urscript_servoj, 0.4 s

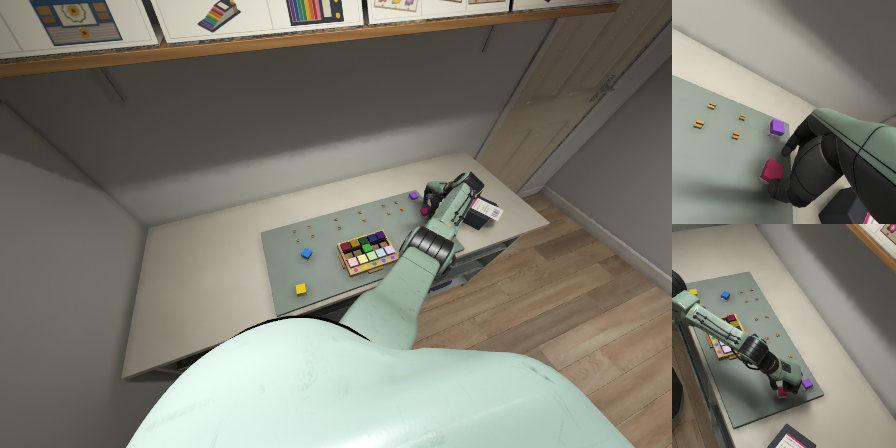R joints 66 58 31 25 -61 -45, 487 -682 72, 0 0 -100, 89 -46 0, 25, tips 19 26 148, 19 87 150, 8 52 90, -13 49 79. Torso joints 615. Base. Camera 96 -35 787, 54 -28 -79, -46 -89 0
servoj([1.1472, 1.0075, 0.5491, 0.4378, -1.0668, -0.7833])
rq_move(199)
set_thumb([0.019, 0.026, 0.148])
set_index([0.019, 0.087, 0.150])
set_middle([0.008, 0.052, 0.090])
set_ring([-0.013, 0.049, 0.079])
set_torso([0.615])
set_base([0.000, 0.000, 0.0000])

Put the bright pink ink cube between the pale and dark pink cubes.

servoj([1.1453, 1.0098, 0.5255, 0.4409, -1.0417, -0.8035])
set_thumb([0.019, 0.025, 0.148])
set_index([0.019, 0.088, 0.150])
set_base([0.000, 0.000, -0.0001])
